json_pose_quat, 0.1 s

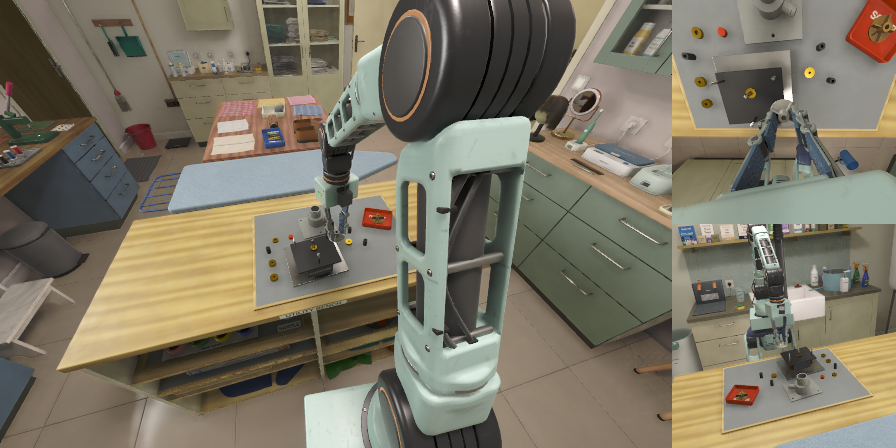R 481 45 155, 0 0 -100, 37 -93 0, 26. Base. Camera 1 122 649, 71 -11 -69, -16 -99 0
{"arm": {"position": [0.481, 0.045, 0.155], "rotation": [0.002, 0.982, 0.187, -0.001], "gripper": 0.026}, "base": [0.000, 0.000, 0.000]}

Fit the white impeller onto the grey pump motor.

{"arm": {"position": [0.490, 0.088, 0.153], "rotation": [-0.002, 0.983, 0.184, 0.001], "gripper": 0.017}}
